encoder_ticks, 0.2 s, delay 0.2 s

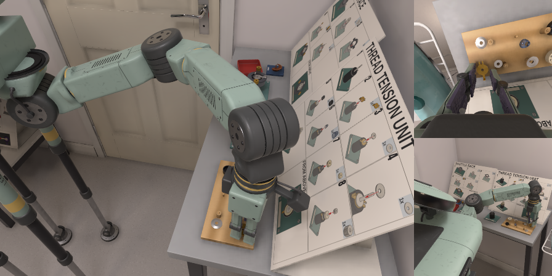R joints -4 108 86 73 74 99 -45, 716 -333 44, 0 0 -100, 44 90 0, 30. Torso joints 592. Camera 641 -589 529, 1 71 -70, 100 -4 -2
1999,3277,3023,2883,2887,3176,1540,30,592

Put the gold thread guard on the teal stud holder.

1997,3272,3026,2888,2890,3171,1538,30,592
